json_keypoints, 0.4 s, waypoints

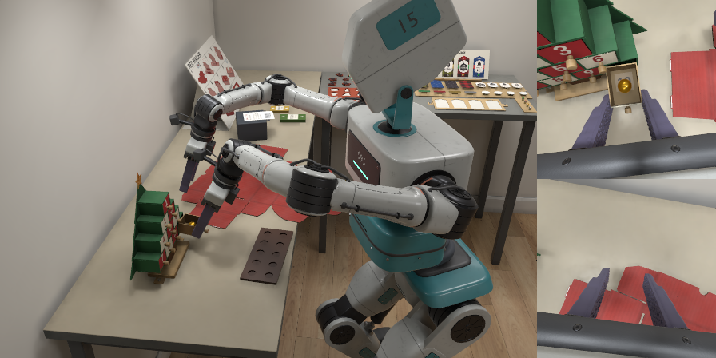R 565 -328 868, 33 -13 -94, -35 -94 0, 56. L 547 -97 862, 41 -20 -89, -43 -90 0, 46. Base. Camera 587 1027 1649, -17 -85 -50, -98 21 -3
{"right": {"points": [525.4, -313.2, 980.8, 577.7, -292.6, 868.3, 551.5, -363.8, 868.6]}, "left": {"points": [498.3, -73.4, 968.8, 533.0, -126.6, 861.8, 561.2, -67.3, 861.6]}, "base": [0.0, 0.0, 0.000]}

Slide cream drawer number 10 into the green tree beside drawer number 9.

{"right": {"points": [525.4, -313.0, 980.9, 577.7, -292.4, 868.3, 551.5, -363.6, 868.7]}, "left": {"points": [512.6, -82.4, 971.8, 545.8, -130.4, 862.5, 570.5, -73.8, 862.6]}, "base": [-0.1, 0.0, 0.000]}
